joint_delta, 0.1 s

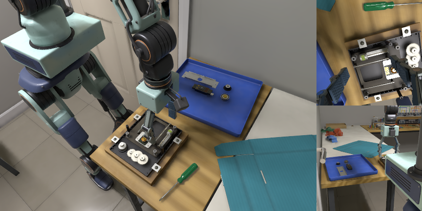R joints 2 37 -4 111 5 32 -6, 486 -40 72, 1 0 -100, -6 -100 0, 96. Torso joints 388. Base. Camera 701 -335 585, -39 52 -75, 84 54 -6

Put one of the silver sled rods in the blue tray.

R502513498499499489499500 B500500500
